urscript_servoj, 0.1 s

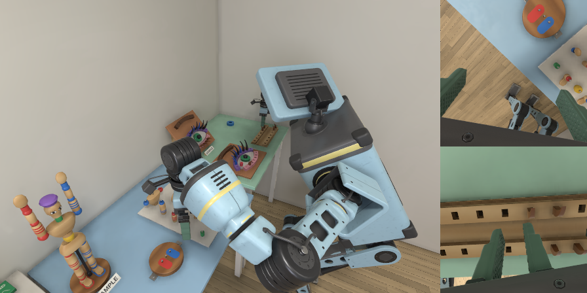R joints -15 80 62 103 87 -102 8, 377 -587 825, 0 1 -100, -5 -100 -1, 24. L joints 150 64 -86 91 -79 114 -130, 501 427 997, 1 0 -100, 34 -94 0, 110. Torso joints 263. Base. Camera 299 818 1492, 22 -82 -53, -97 -26 -1
servoj([-0.2537, 1.4042, 1.0795, 1.8031, 1.5162, -1.7789, 0.1370]) # right
rq_move(199) # right
servoj([2.6108, 1.1214, -1.5023, 1.5916, -1.3755, 1.9954, -2.2770]) # left
rq_move(0) # left
set_torso([0.263])
set_base([0.000, 0.000, 0.0000])

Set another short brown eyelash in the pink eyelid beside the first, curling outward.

servoj([-0.2773, 1.3911, 1.0161, 1.7329, 1.4706, -1.6910, 0.2141]) # right
